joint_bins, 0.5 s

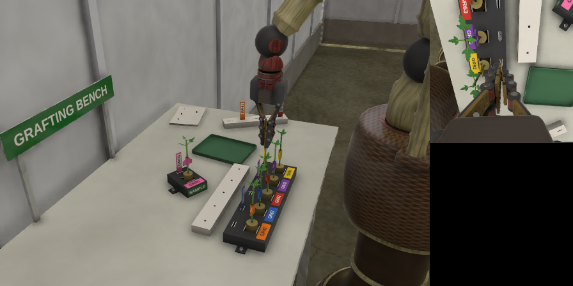R joints -48 -1 36 107 0 37 -59, 332 334 125, 0 0 -100, 95 30 0, 1. Torso joints 247. Base. Camera -208 1210 669, 56 -68 -48, -77 -63 -1

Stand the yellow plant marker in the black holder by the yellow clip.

127 129 128 128 128 128 127 0 128 128 128 128
